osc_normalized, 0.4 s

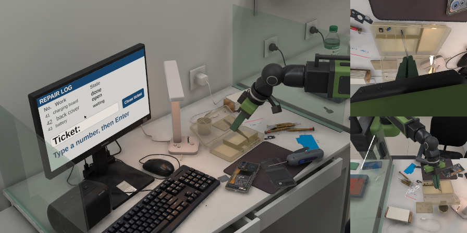R 430 -581 66, 19 -47 -86, 93 37 0, 3. Camera 1571 524 1010, -54 -68 -49, -76 65 -5

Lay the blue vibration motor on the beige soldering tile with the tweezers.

[0.037, 0.020, -0.001, -0.002, 0.007, 0.210, 0.92]
